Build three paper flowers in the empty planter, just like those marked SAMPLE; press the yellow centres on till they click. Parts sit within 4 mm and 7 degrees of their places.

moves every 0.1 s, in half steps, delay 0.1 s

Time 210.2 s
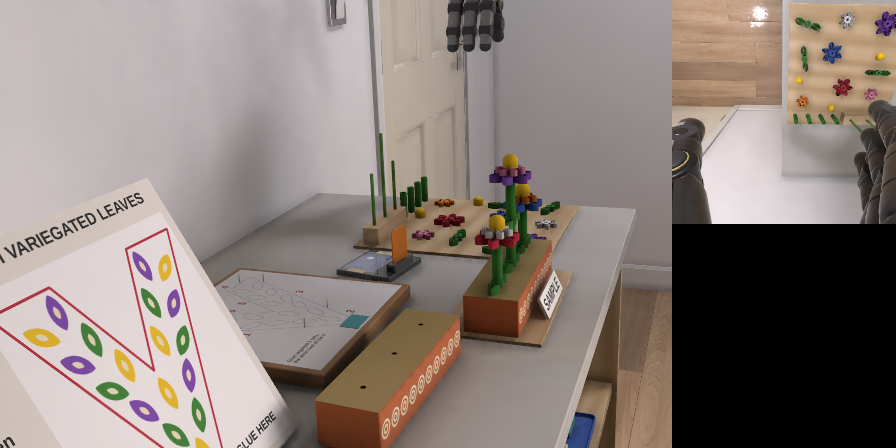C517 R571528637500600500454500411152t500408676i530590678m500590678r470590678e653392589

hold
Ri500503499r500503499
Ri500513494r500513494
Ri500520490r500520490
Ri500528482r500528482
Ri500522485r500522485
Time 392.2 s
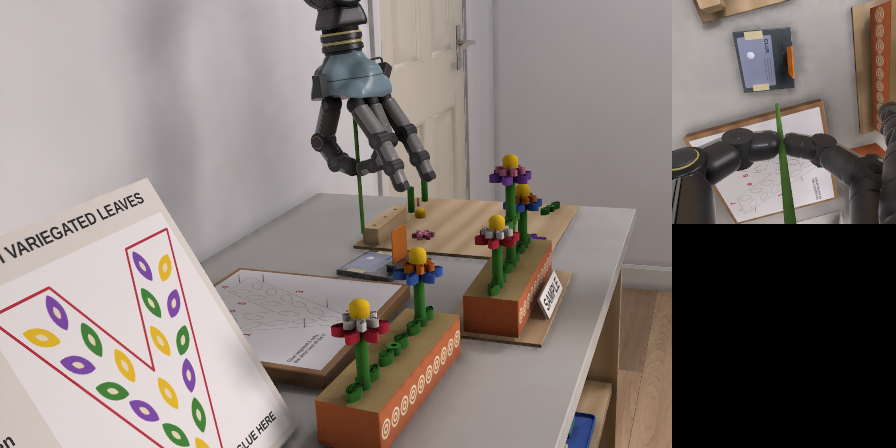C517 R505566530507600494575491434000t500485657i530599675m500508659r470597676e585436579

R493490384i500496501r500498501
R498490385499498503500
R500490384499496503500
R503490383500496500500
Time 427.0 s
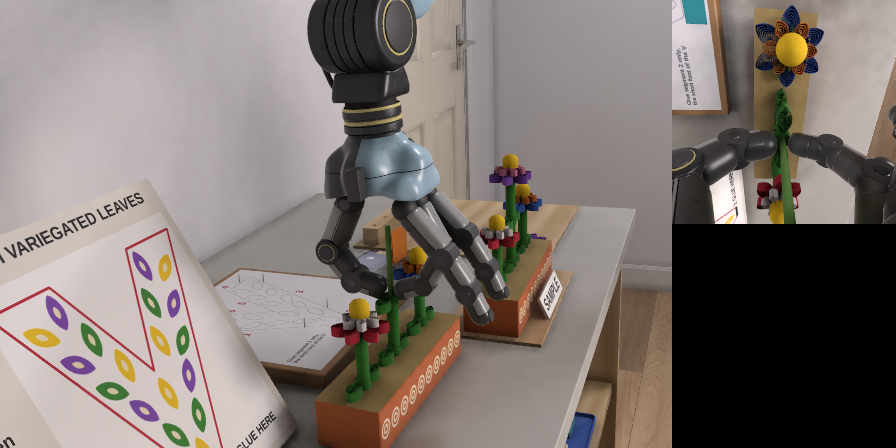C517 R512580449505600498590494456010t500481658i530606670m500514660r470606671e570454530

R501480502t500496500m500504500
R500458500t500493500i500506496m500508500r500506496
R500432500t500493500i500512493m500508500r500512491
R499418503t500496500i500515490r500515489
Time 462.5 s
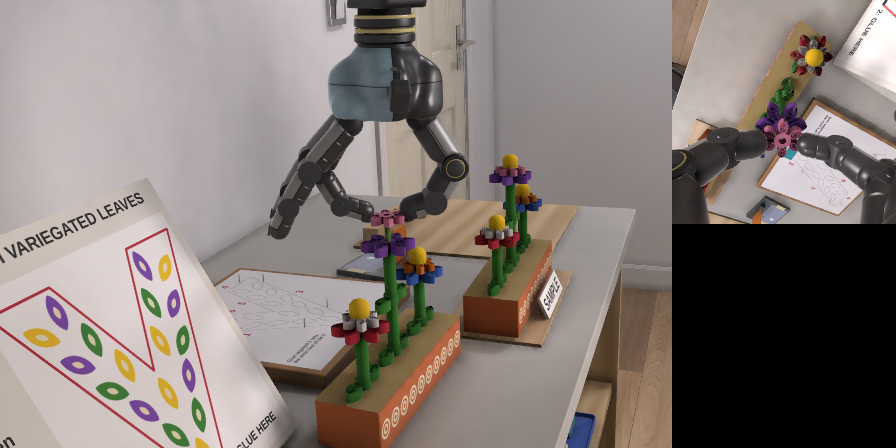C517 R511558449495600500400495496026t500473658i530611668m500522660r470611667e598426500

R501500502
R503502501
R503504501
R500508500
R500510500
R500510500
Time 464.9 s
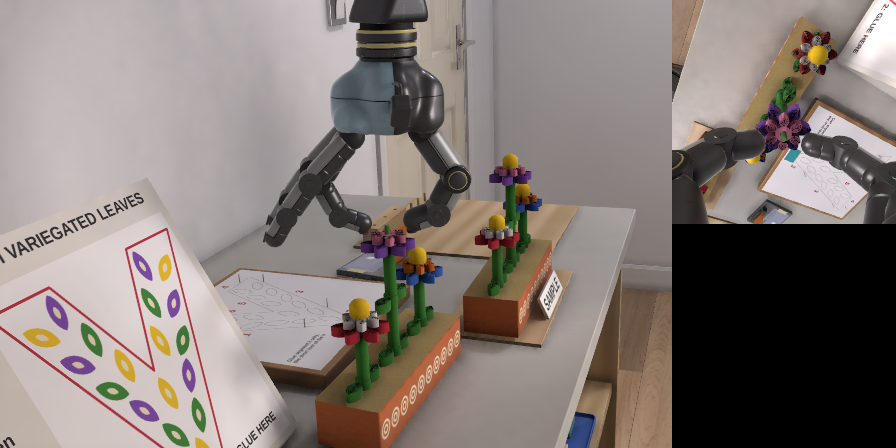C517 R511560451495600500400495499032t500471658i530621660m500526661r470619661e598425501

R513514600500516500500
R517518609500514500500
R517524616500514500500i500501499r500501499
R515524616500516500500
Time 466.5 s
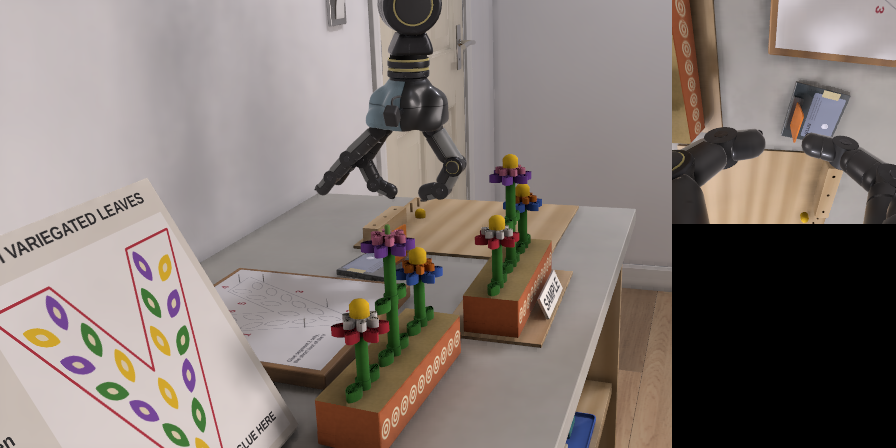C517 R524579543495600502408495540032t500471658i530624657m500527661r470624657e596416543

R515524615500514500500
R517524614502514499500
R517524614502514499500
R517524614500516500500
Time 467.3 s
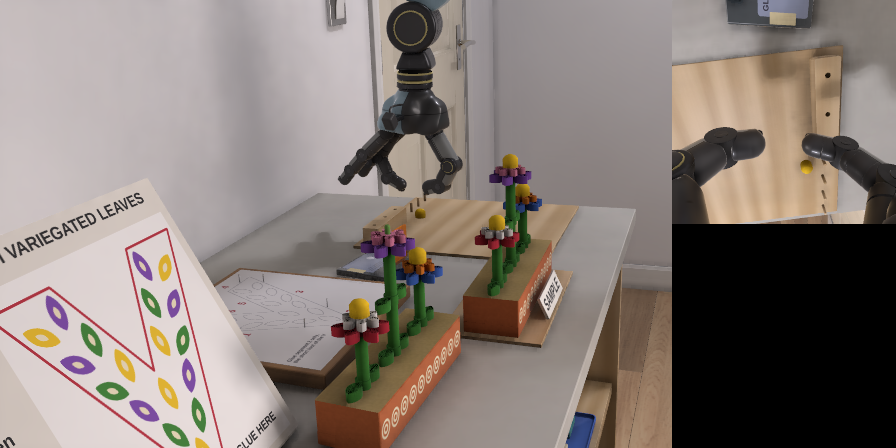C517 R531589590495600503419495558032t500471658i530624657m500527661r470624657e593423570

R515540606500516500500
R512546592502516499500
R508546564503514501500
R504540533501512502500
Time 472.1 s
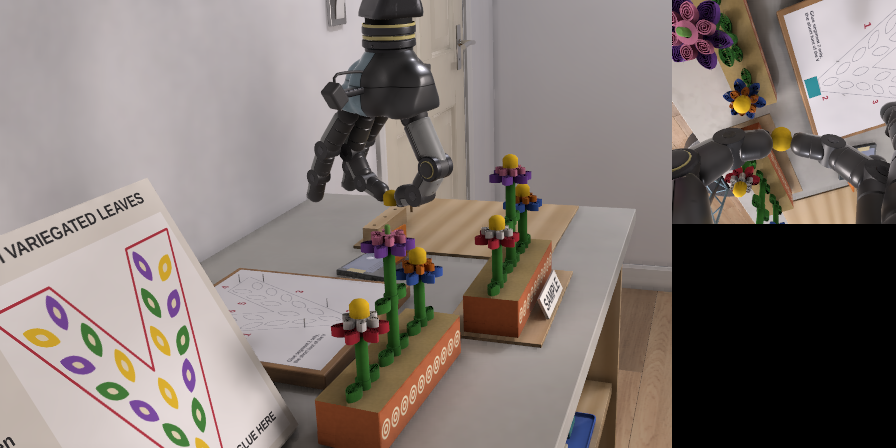C517 R513560472496600504431494572015t500478658i530600674m500516660r470600673e604422497

R487478400500502500500
R489482423
R492488447
R496494474
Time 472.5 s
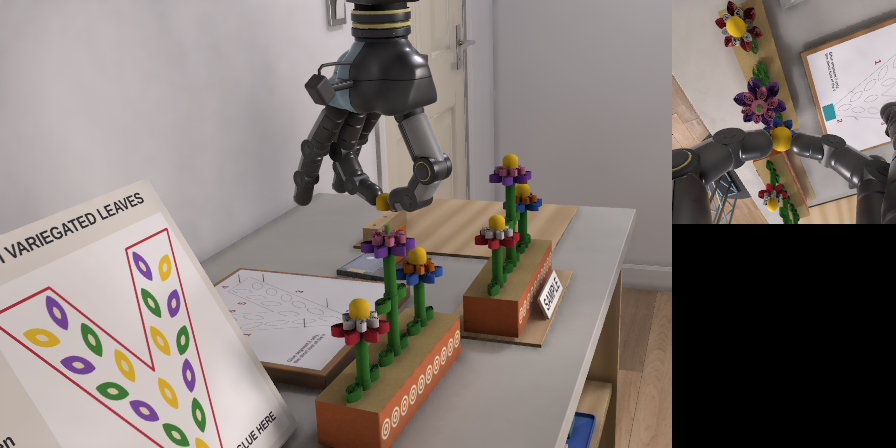C517 R511556455496600505432494573015t500478658i530600674m500516660r470600673e604426490

hold
R500498500498500501500
hold
hold
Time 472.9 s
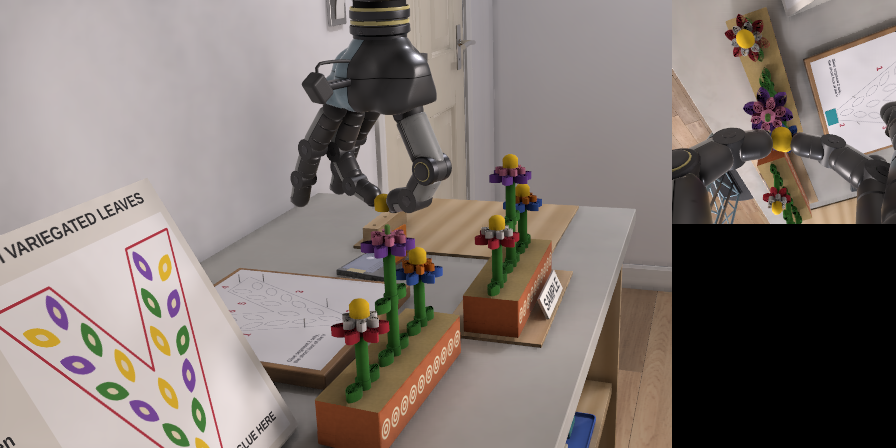C517 R511556454496600504432494573015t500478658i530600674m500516660r470600673e604426489

hold
R501504487
R503510475
R503512475
R501510487
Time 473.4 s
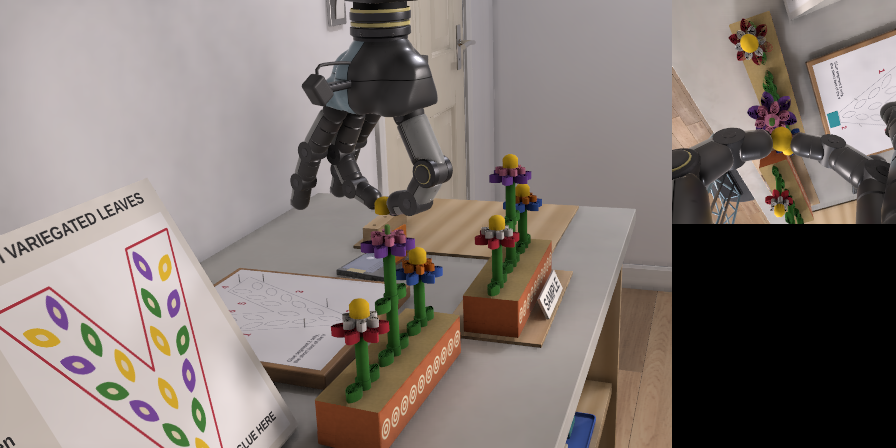C517 R511557451496600504432494573015t500478658i530600674m500516660r470600673e604428487

R500504496
hold
hold
hold
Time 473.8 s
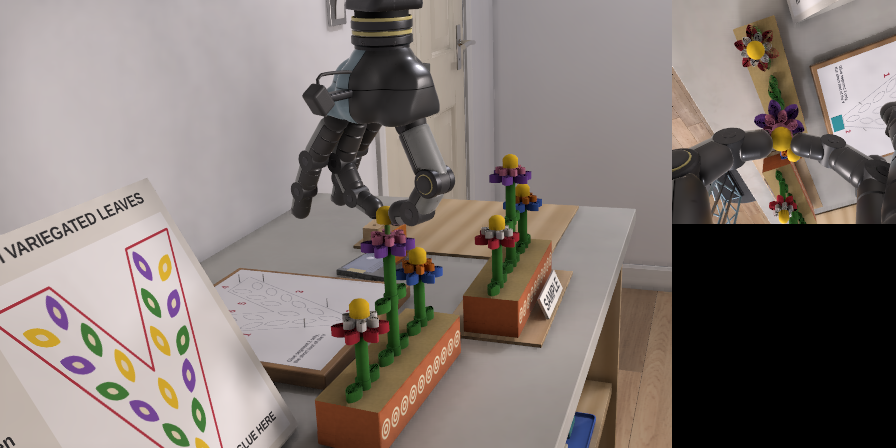C517 R511558450496600504432494573015t500478658i530600674m500516660r470600673e604429487

R501500502
R501502502
R503504501
R503506501
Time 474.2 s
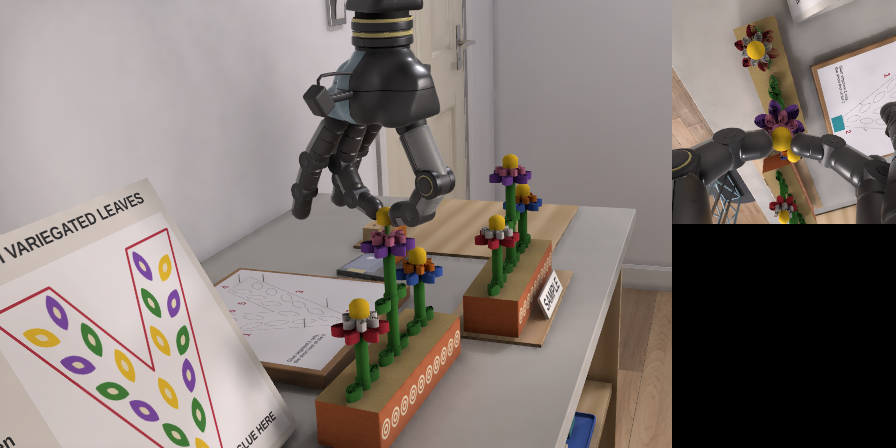C517 R511559450496600504432494573015t500478658i530600674m500516660r470600673e604429487

R500508500
R500508500
R500508500
R501508502
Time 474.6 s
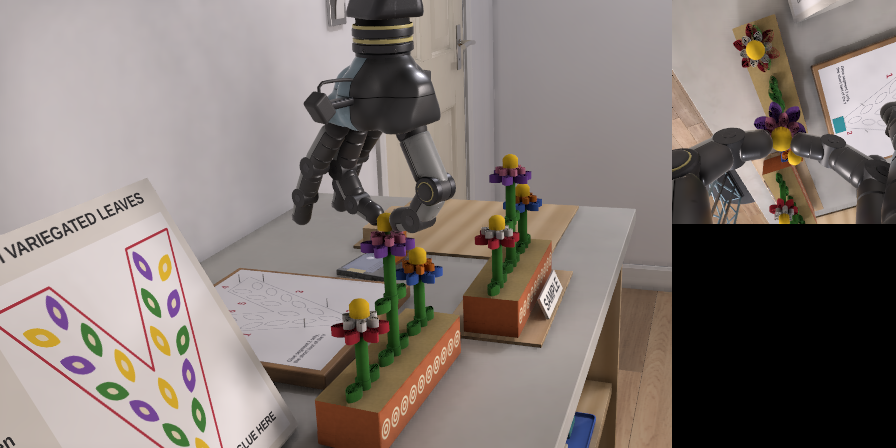C517 R511561450496600504432494573015t500478658i530600674m500516660r470600673e603430487

R501508502
R500506500
R500500500
hold
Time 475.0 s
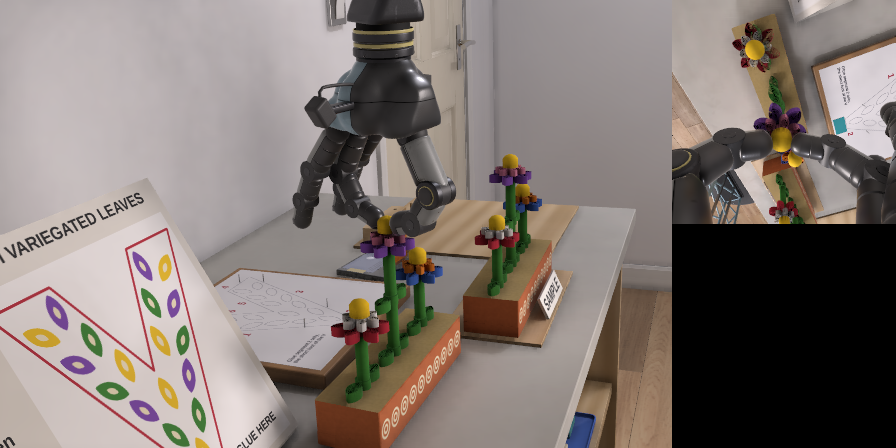C517 R511561450496600504432494573015t500478658i530600674m500516660r470600673e603430486

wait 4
R500502500
R500506500t500506497i500503498m500488494r500504498
R500510500t500512494i500504498m500480489
R503514501t500516491i500501500m500474483r500501500
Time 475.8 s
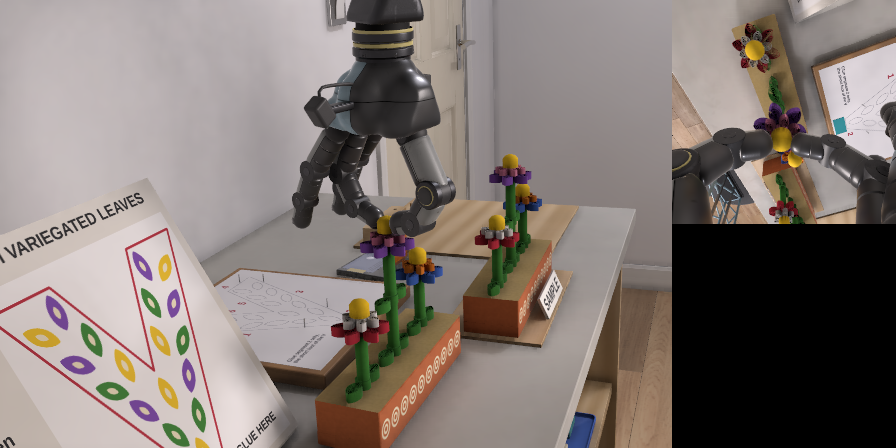C517 R511561450496600504432494573014t500478657i530601673m500515660r470601673e603430486

R503516501i500496502m500475484r500496502
R501518502i500494503r500494503
R500520500t500515493i500494503r500494503
R500520500i500496502r500496502
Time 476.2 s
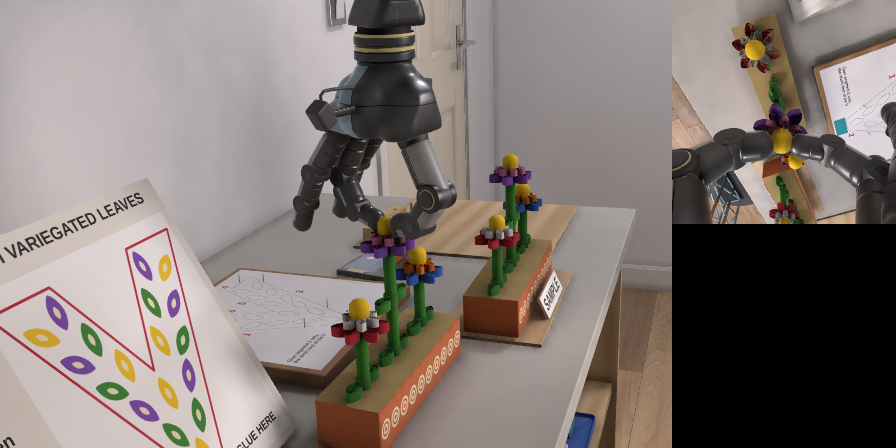C517 R511562450496600504432494573013t500479656i530598674m500515658r470599674e602431486

hold
hold
R503510501
R503504501
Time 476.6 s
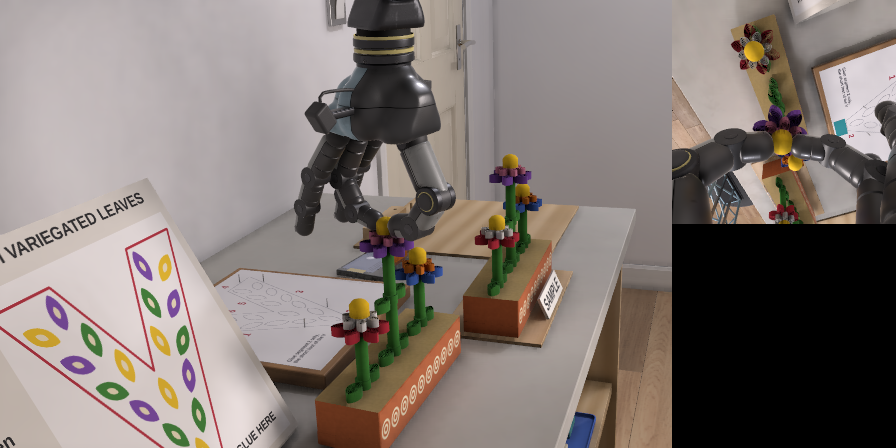C517 R511563450496600504432494573012t500479655i530596676m500515658r470596676e602431486

R501498502
R501494502
R500494500
hold
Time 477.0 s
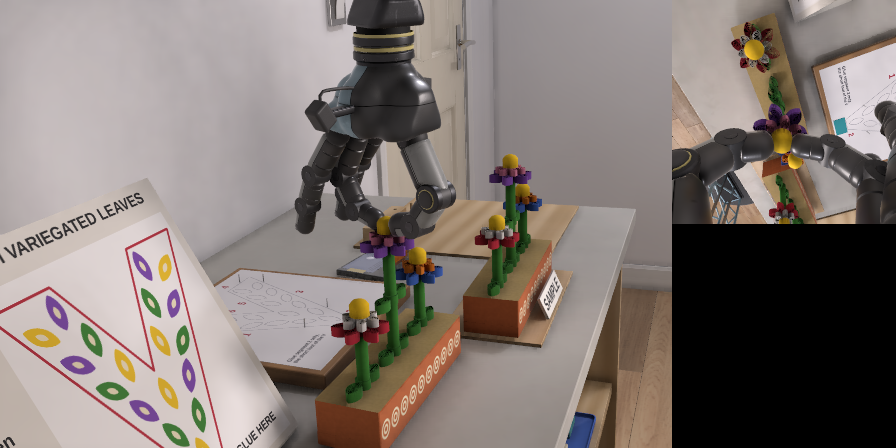C517 R511562450496600504432494573012t500479656i530596676m500515658r470596676e603430486

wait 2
R501498502t500512494m500480489r500499500
Rt500504498m500492497
Rt500499500m500499500r500501500
R500498500m500500499r500501500
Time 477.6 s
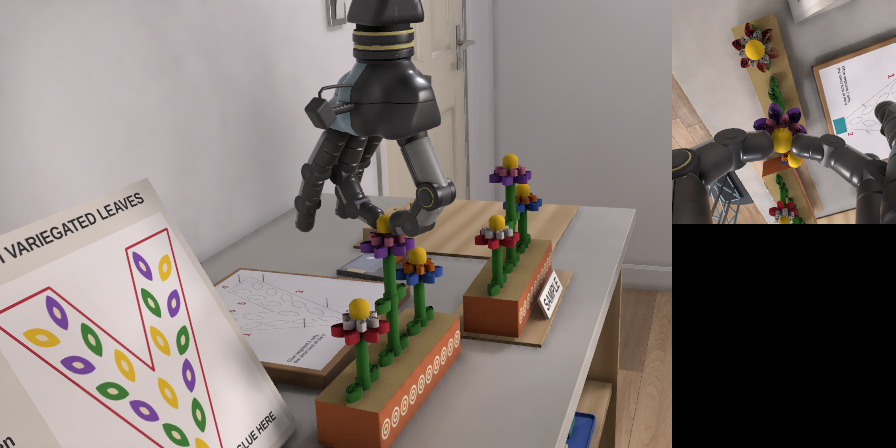C517 R511561450496600504432494573015t500478657i530596676m500516660r470596676e603430486

Rt500499500m500500499
Rm500500499
Rt500497499m500502499
R501498502t500493500i500510495m500508500r500509495
R503484501t500488502i500519489m500513500r500517490
R506464504t500487503i500520488m500514501r500520488
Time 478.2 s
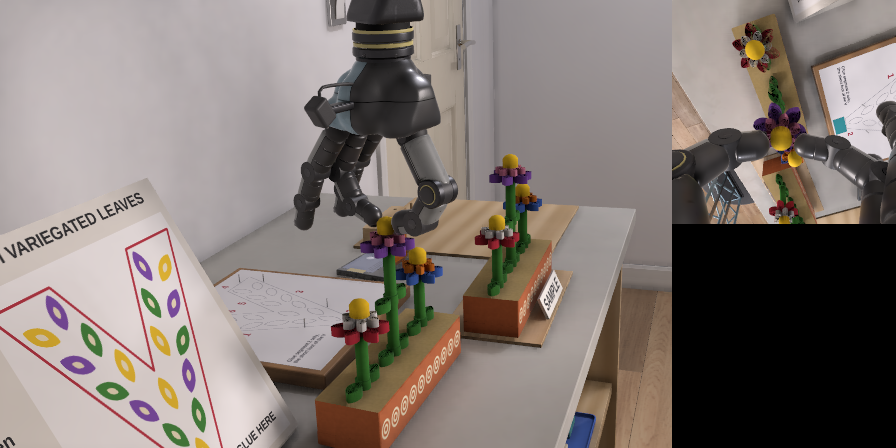C517 R511560450496600504432494573029t500472657i530604672m500524659r470603672e603429487

R521442511t500489504i500517488m500512502r500519487
R540428519t500494502i500512491m500507502
R560424528t500498501i500508493r500508494
R573428534i500505496r500504496
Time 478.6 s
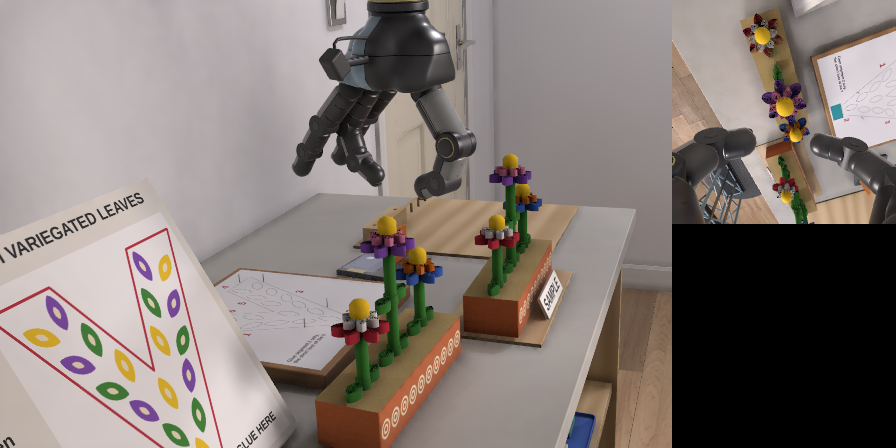C517 R519547453496600504432494573050t500462660i530622659m500535661r470622659e612418491

R577440538r500503498
R575450537
R561464530
R540476521
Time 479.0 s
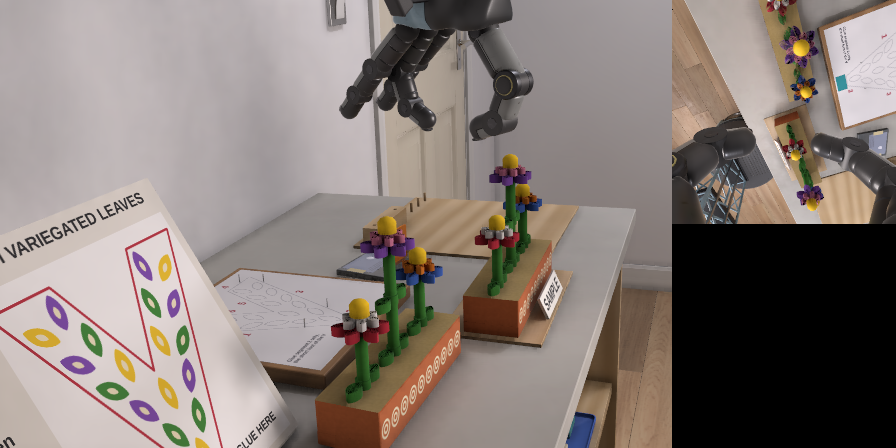C517 R533536460495600503432494573050t500462660i530624657m500535661r470625657e625405499

R520488512
hold
hold
hold
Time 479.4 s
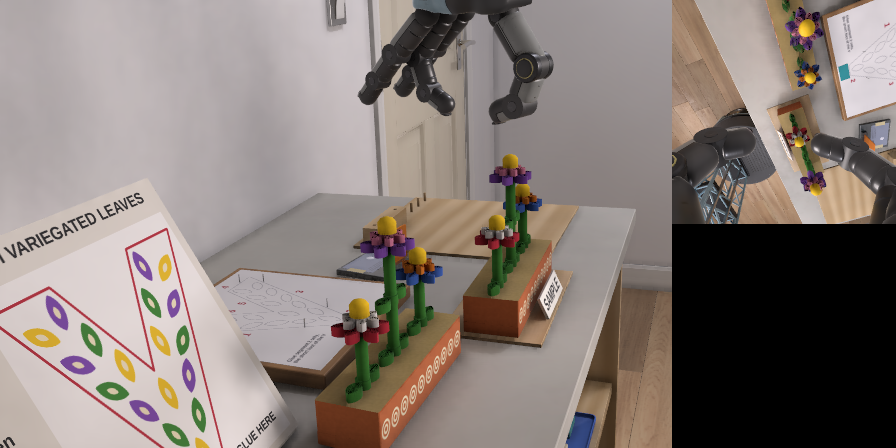C517 R536535462496600504432494573050t500462660i530624657m500535661r470625657e627403500

hold
hold
hold
hold
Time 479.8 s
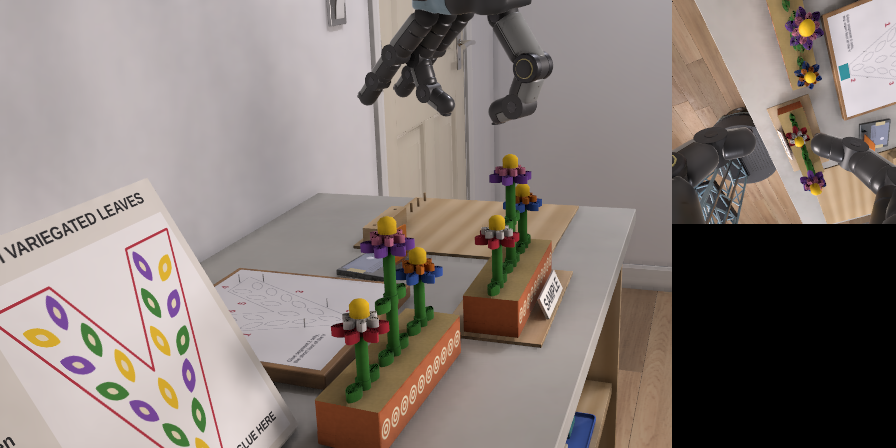C517 R536535462496600504432494573050t500462660i530624657m500535661r470625657e627404500

hold
hold
hold
hold
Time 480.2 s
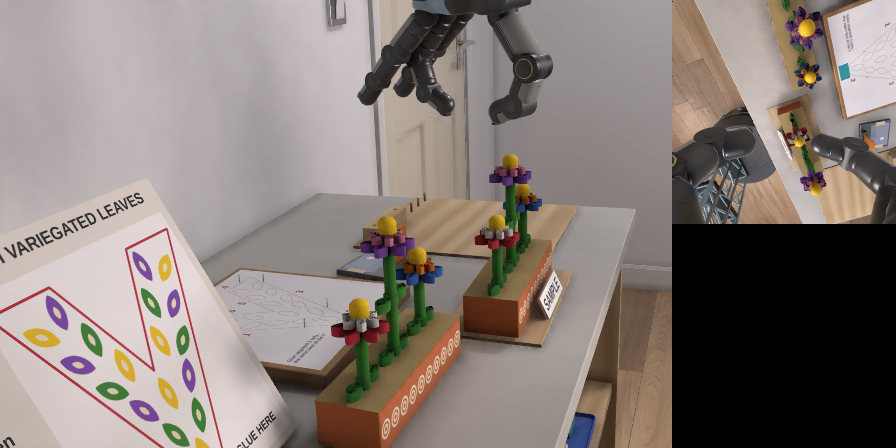C517 R536535462496600504432494573050t500462660i530624657m500535661r470625657e627404500

done
